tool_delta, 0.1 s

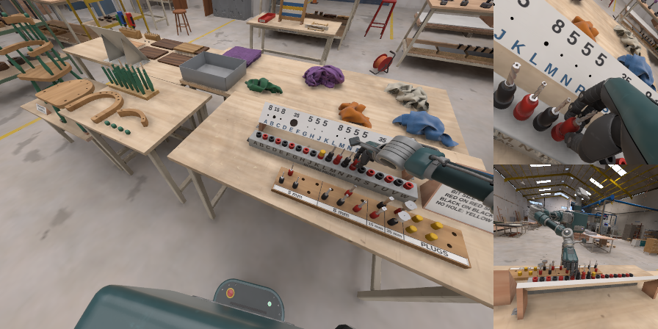R 430 526 415, 0 100 8, 46 -7 89, 7, tips 13 34 123, 25 60 125, 5 52 125, -10 43 56, -22 42 51. Base. Camera 614, 0 79 61, 100 0 0

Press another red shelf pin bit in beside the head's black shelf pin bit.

R499498512501500500493t505524491i496482493m500492496r500500500l501499501
